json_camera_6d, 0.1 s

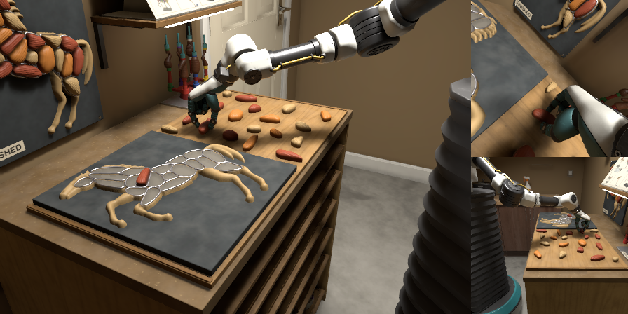R -86 -90 1073, 1 88 47, -96 -12 25, 10, tips 15 28 124, 16 64 125, 7 44 69, -10 40 61, -21 40 55. Base. Camera 471, -1 -88 -47
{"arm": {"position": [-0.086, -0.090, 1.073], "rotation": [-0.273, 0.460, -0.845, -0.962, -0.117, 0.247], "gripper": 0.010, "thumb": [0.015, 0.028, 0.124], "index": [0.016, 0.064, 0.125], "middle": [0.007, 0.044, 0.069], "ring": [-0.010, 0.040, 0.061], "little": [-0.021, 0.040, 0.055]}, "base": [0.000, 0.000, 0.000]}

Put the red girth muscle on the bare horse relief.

{"arm": {"position": [-0.085, -0.105, 1.065], "rotation": [-0.272, 0.460, -0.845, -0.962, -0.117, 0.246], "gripper": 0.000, "thumb": [0.016, 0.040, 0.121], "index": [0.017, 0.053, 0.122], "middle": [0.007, 0.044, 0.067], "ring": [-0.010, 0.040, 0.059], "little": [-0.021, 0.040, 0.054]}, "base": [0.000, 0.000, 0.000]}
